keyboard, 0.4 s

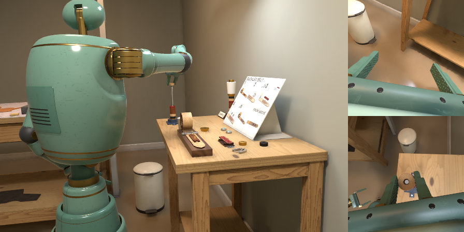R -20 97 1692, -24 80 55, 92 0 40, 33. L -415 601 1507, 65 54 54, 58 12 -81, 110. Base. Camera 1201, -1 17 98, 100 4 0

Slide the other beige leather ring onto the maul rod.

R> a1 f53 x11
